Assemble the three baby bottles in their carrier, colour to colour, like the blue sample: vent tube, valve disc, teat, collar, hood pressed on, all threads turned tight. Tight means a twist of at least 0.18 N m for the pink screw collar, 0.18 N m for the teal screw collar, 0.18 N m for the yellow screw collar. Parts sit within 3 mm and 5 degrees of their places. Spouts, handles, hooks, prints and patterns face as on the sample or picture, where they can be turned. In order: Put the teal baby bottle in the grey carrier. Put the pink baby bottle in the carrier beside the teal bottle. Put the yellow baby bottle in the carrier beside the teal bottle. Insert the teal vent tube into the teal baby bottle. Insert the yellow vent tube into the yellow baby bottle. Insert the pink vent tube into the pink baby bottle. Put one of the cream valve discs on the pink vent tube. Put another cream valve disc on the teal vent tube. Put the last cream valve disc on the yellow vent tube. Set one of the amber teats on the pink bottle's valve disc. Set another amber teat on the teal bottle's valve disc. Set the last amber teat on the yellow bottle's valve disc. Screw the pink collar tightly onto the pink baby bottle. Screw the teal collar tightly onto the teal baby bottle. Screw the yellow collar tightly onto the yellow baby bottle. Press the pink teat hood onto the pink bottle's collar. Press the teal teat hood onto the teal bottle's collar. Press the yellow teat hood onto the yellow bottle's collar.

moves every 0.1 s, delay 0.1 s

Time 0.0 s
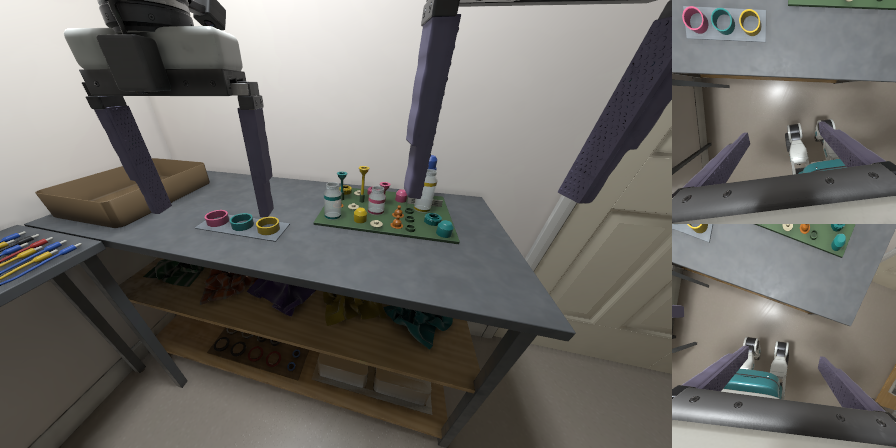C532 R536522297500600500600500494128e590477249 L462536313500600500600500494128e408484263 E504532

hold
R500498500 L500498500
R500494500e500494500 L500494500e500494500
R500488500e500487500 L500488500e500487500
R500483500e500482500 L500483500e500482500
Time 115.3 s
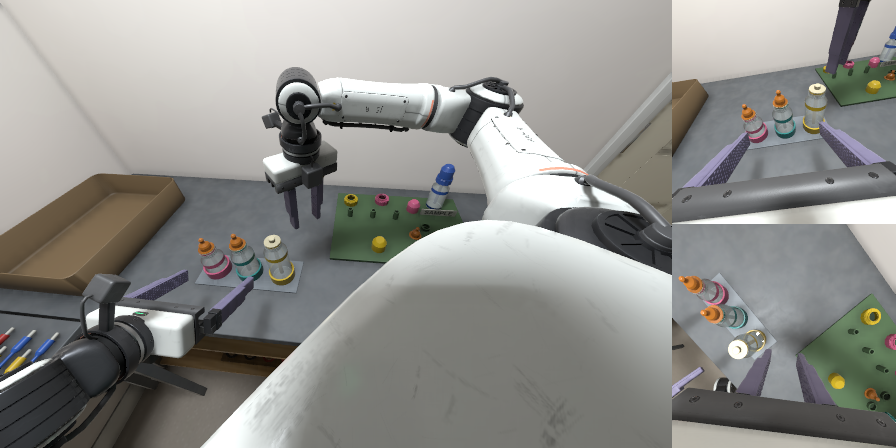C546 R488596346494600506580501560046e567537346 L441601310509557581599500489128e390551196 E453545

R552514514499502498500
R552515513499502498500
R551514513499502498500
R551514514498503499500
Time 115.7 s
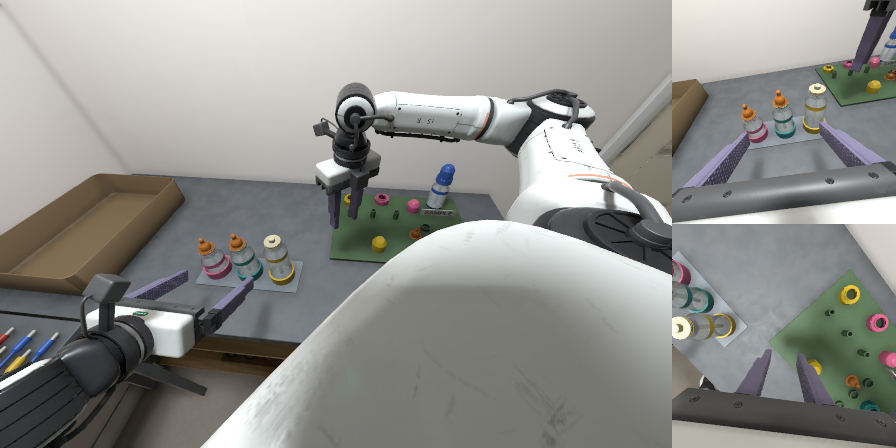C546 R511602352496600505582500557046e587538337 L441601310509557581599500489128e390551196 E453545

R551514514498503499500
R552514514499502498500
R552514514499502498500
R551515514499502499500e526500472 Le500500500
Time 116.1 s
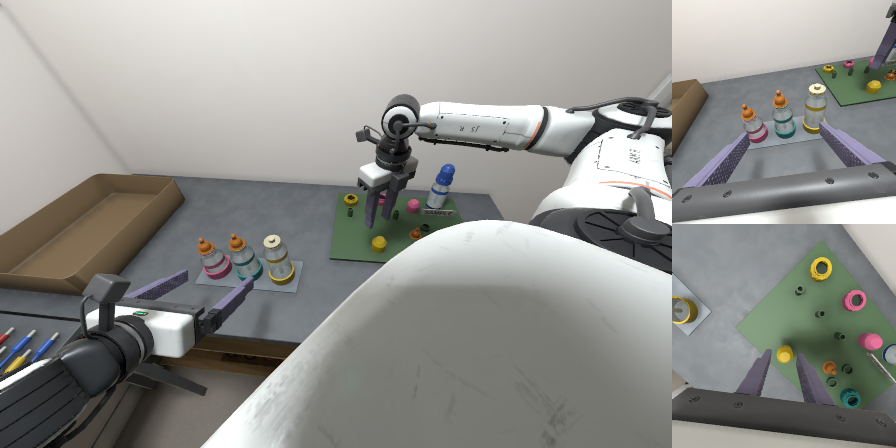C546 R533608358498600503584500554046e603536324 L441601310509557581599500489128e390551196 E453545

R551515513499502499500
R550515513499502499500
R547515512499502499500
R536514509499502499500
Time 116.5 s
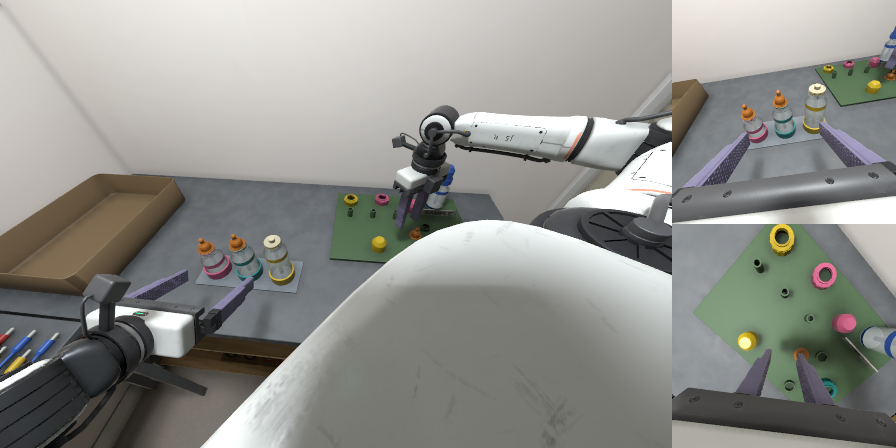C546 R553614363499600501585501552046e610536316 L441602310509557581599500489128e390551196 E453545

R523511506
R511506504
hold
hold
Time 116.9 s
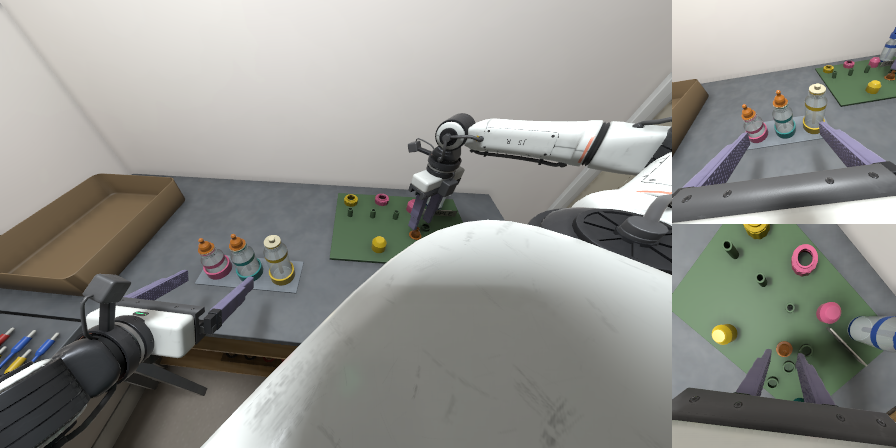C546 R561618366499600500586501551046e612535312 L441602310509557581599500489128e390551196 E453545

R499500500
hold
hold
R500500500500500500488
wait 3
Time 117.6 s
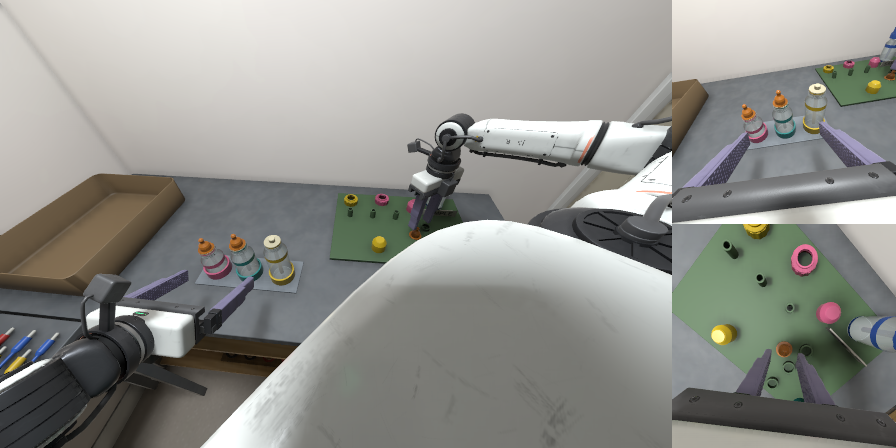C546 R561618366499600500586501551046e612535312 L441602310509557581599500489128e390551196 E453545

hold
hold
R500503500
R500509500
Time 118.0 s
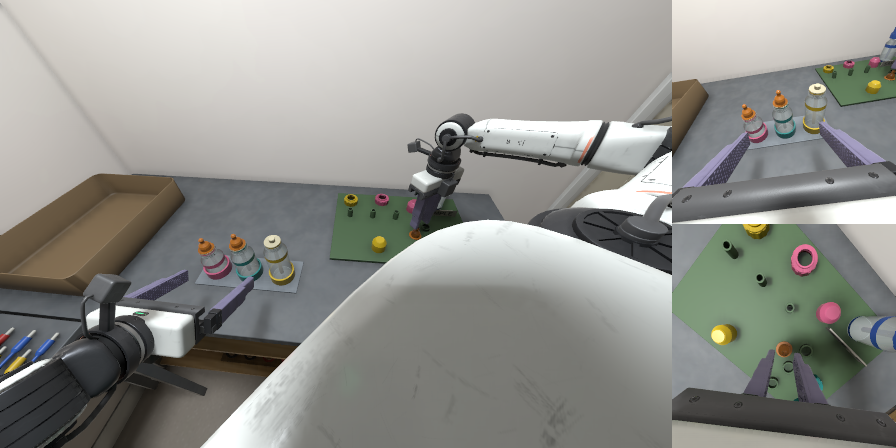C546 R561618366499600500586501551034e612535312 L441602310509557581599500489128e390551196 E453545

R499517500
R499523500501500499500
R500522500e497502505
R500517500e499505503
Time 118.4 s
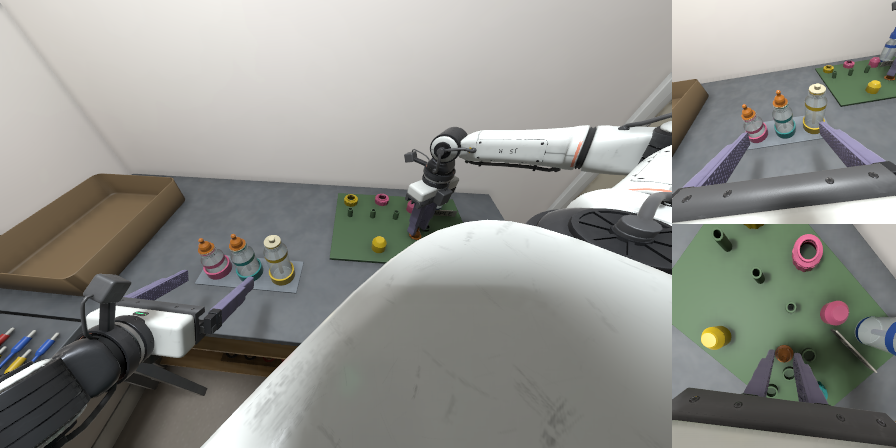C546 R561627366500600501586499551034e611535314 L441601310509557581599500489128e390551196 E453545

R500510500e499504502
Re499500501
hold
hold
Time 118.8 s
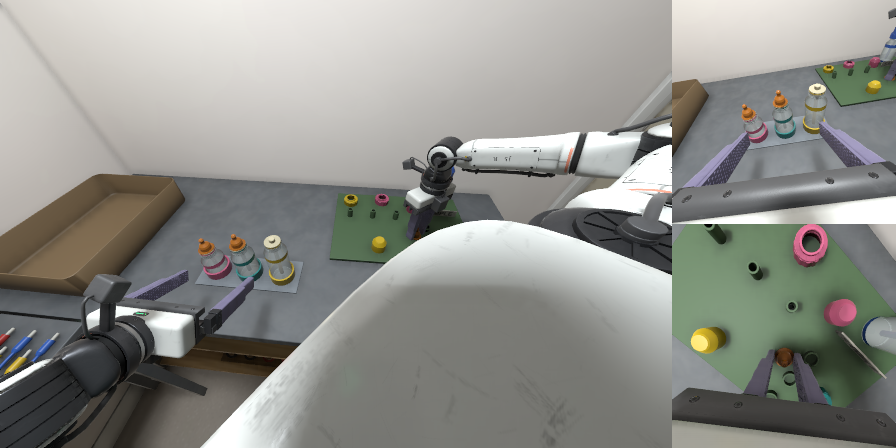C546 R561630366500600501586499551034e610536315 L441602310509557581599500489128e390551196 E453545

hold
R500500500500500500488
hold
hold
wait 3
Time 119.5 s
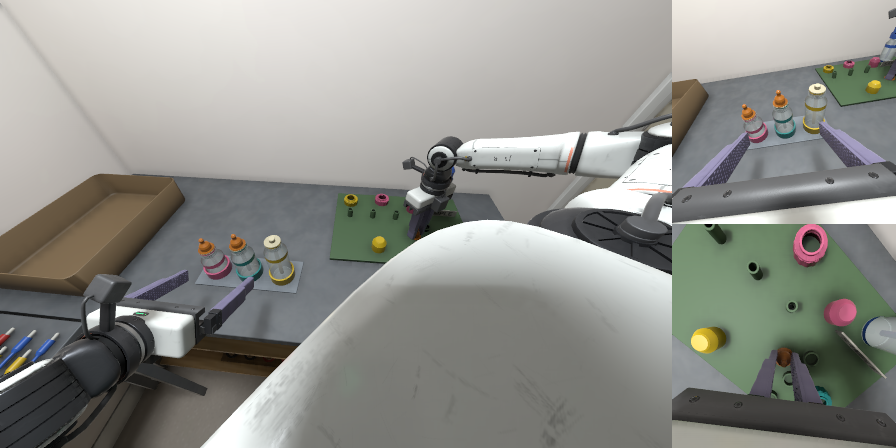C546 R561630366500600501586499551025e610536315 L441602310509557581599500489128e390551196 E453545

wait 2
R498494499
R493487497
R480481493
R467479489
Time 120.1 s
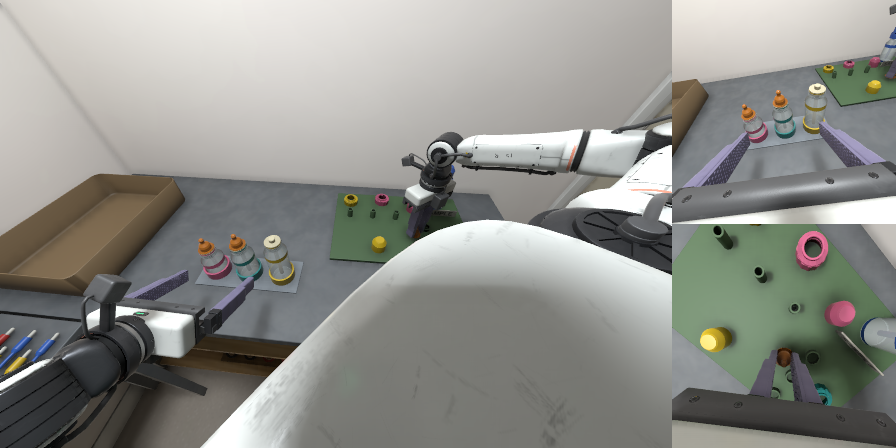C546 R557625364500600501586499551025e610536315 L441602310509557581599500489128e390551196 E453545

R458479486
R454480484
R453481483
R452482483
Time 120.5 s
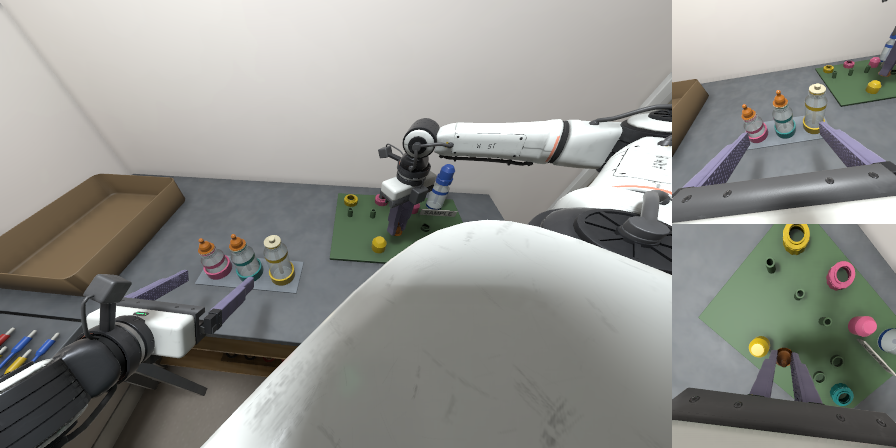C546 R538616357500600501586499551025e604537323 L441602310509557581599500490128e390551196 E453545

R452482483499500501500
R452481483
R453481483
R453481483
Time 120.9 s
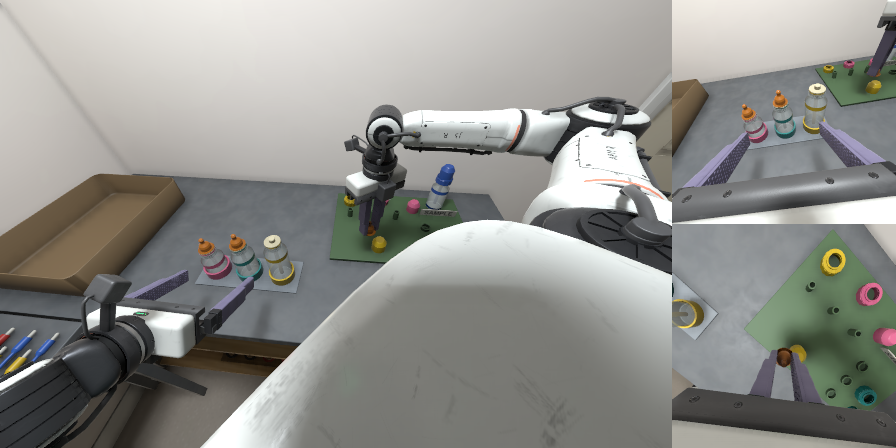C546 R519609351500600501586500551025e595538332 L441602310509557581599500490128e390551196 E453545

R452482483
R452482484e456495523 Le500500500
R453481483e453493520
R453481483e452492516
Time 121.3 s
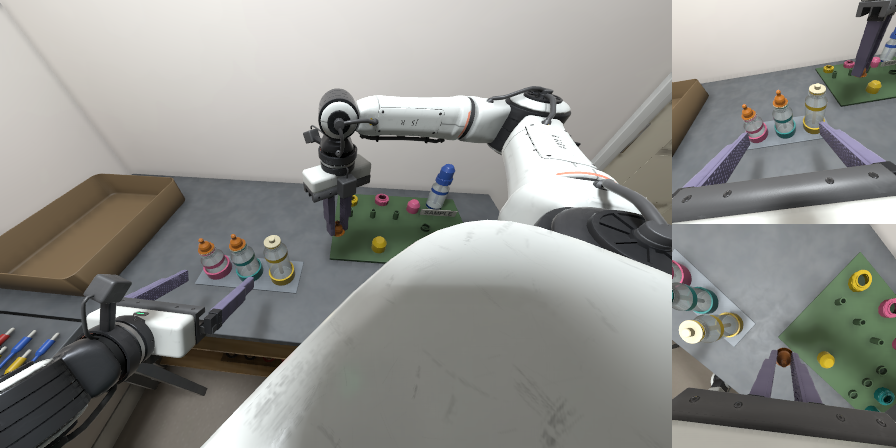C546 R499600343500600501586500551025e577538342 L441602310509557581599500490128e390551196 E453545

R452482483e452493513
R452482484e450491509
R454483483
R457485484
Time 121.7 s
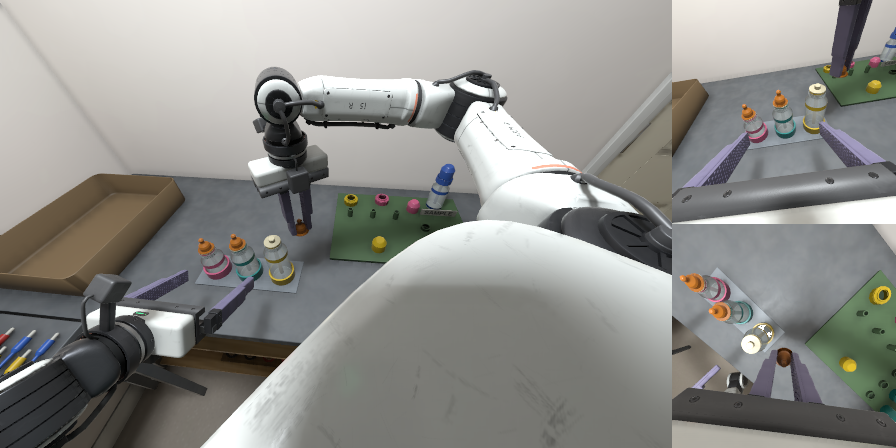C546 R478592335500600500586500551025e554534348 L441602310509557581599500490128e390551196 E453545

R466490488
R477496493
R489500497
hold
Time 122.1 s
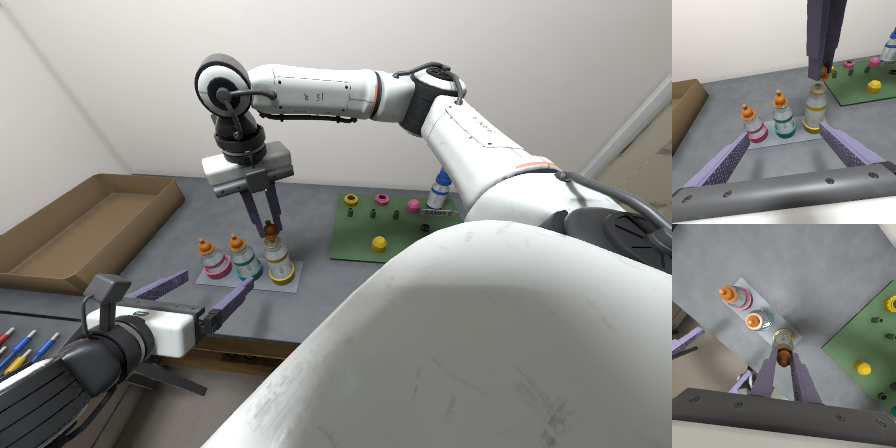C546 R465589331500600500586500551025e537532348 L441602310509557581599500489128e390551196 E453545

hold
hold
hold
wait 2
R500508500
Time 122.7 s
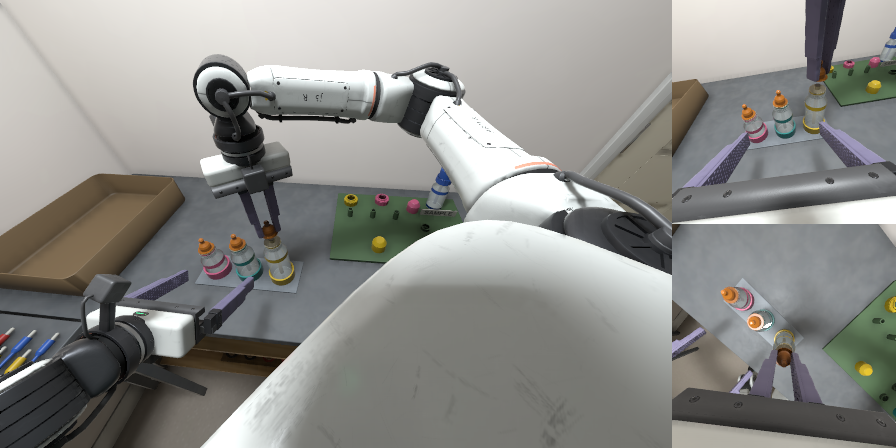C546 R465589331499600500586500551025e538532348 L441602310509557581599500489128e390551196 E453545

R500516500
R501516500
R500511500
R500506500
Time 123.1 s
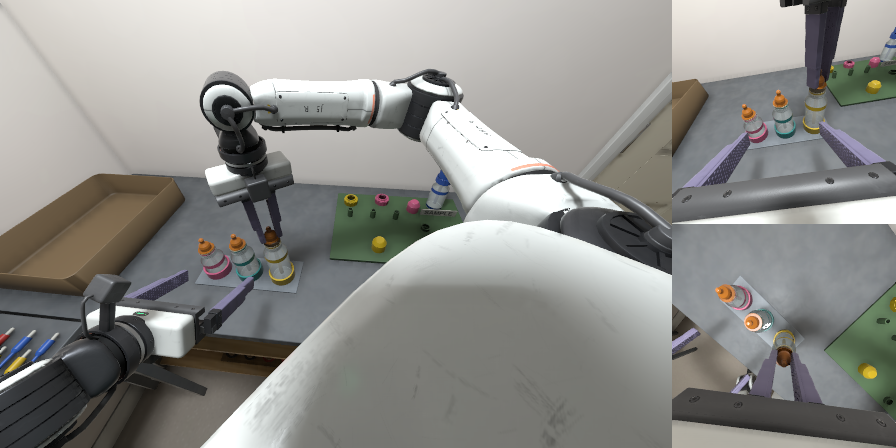C546 R465594331500600500586500551025e538534348 L441602310509557581599500489128e390551196 E453545

R500502500
hold
hold
R500500500500500500515
hold
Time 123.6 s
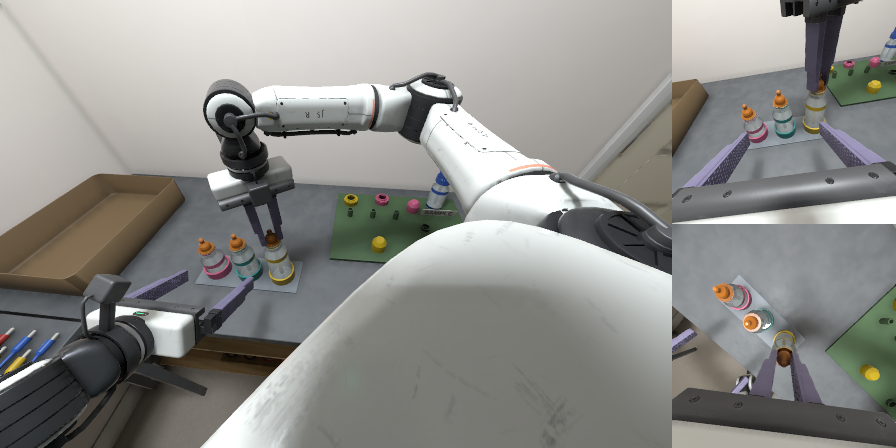C546 R465595331499600500586500551025e538535348 L441602310509557581599500489128e390551196 E453545

hold
hold
hold
hold
R500490500500500500526
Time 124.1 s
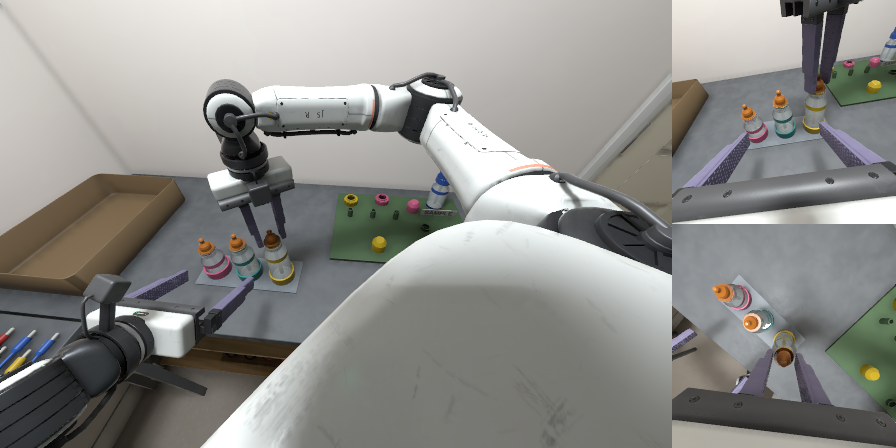C546 R465595331499600500586500551040e538535348 L441602310509557581599500489128e390551196 E453545

R501479501
R504471504
R509469508500501500500
R519479519500503500500
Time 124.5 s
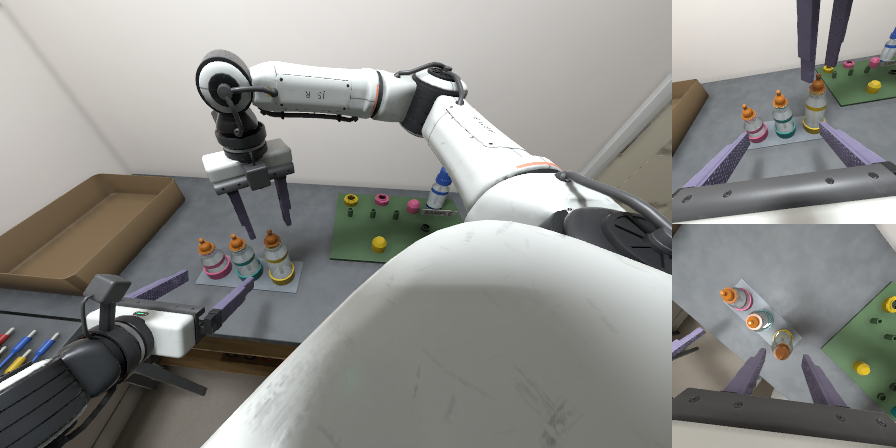C546 R467584332499600500586500550066e540530348 L441602310509557581599500489128e390551196 E453545

R530494530500504500500e534497500
R536508535500505500500
R537516536500505500500
R537520536500505499500
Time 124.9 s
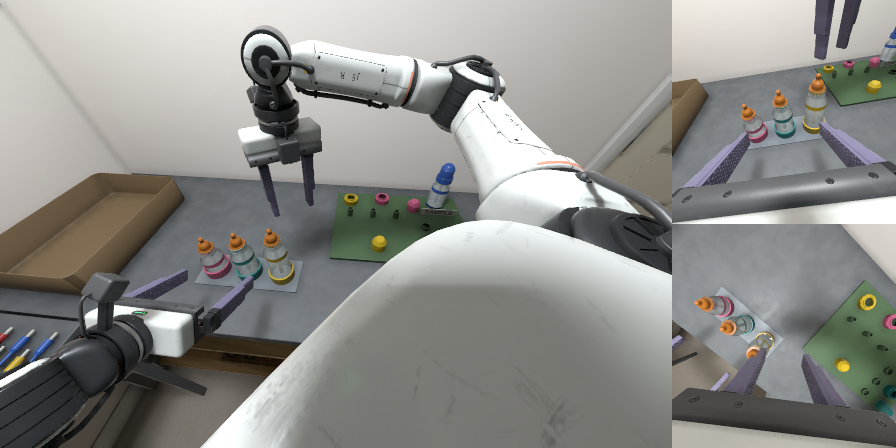C546 R481585347499600500590501544066e556531348 L441601310509557581599500489128e390551196 E453545

R537520536500505499500
R537520536500505500500
R537520536500504500500
R537520536501504500500
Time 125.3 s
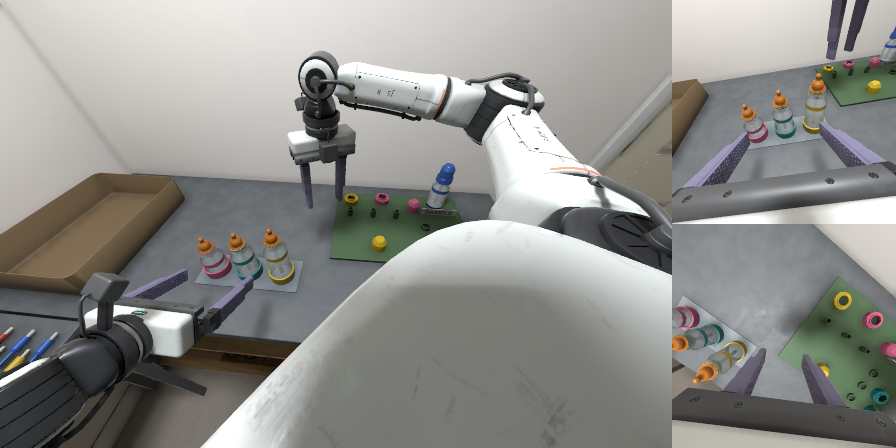C546 R495593361499600500592501538066e567535346 L441601310509557581599500489128e390551196 E453545

R536520535501505500500
R536520535501505500500
R537520536500505499500e515501494
R537521536500505499500e512500495
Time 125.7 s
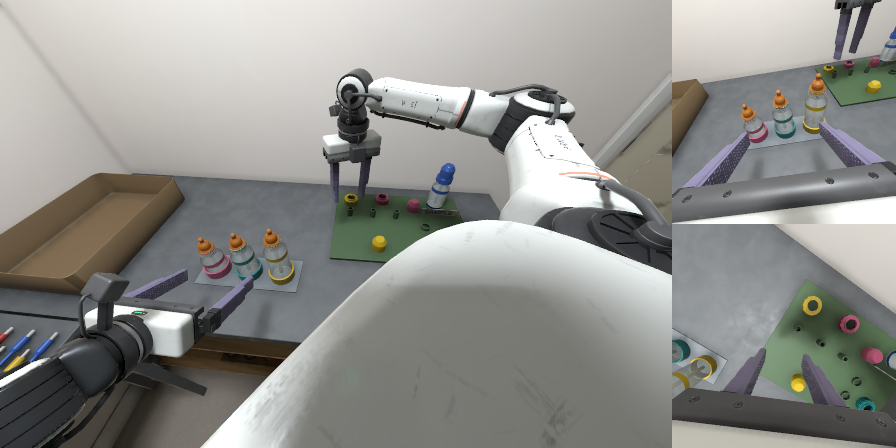C546 R511602376499600500595501532066e578538342 L441601310509557581599500489128e390551196 E453545

R536520536501505500500
R537520536501505500500
R536520536501505500500
R535521535501505500500
